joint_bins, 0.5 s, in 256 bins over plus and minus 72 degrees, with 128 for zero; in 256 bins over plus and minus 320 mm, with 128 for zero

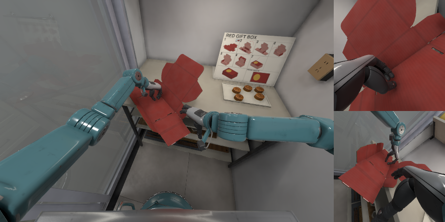R joints 75 49 -87 136 23 -71 64, 442 -107 877, 19 1 -98, 86 48 17, 96, tips 15 -24 116, 21 116 118, 4 116 120. L joints 67 3 -32 45 47 -63 -33, 673 66 817, 1 -1 -100, -66 75 -1, 11, tips 15 -35 123, 21 -60 125, 4 -63 125. Torso joints 254. Base. Head 0 50. Camera 164 0 1304, 64 0 -77, 0 -100 0

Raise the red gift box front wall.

128 144 123 123 129 153 117 255 128 132 130 128 122 130 128 123 129 128 128 128 128 128 128 128 83 128 129 128 128 127 128 128 128 128 128 128 128 128 128 128
